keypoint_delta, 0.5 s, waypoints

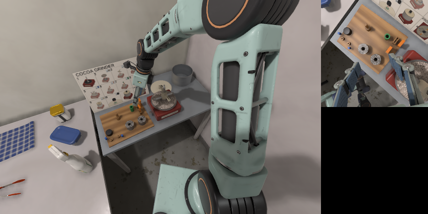R -125 528 452, -28 96 -2, 16 7 99, 75. Base. Camera 770, 0 81 59, 100 0 0

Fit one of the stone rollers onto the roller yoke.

R444672459523495475427482466
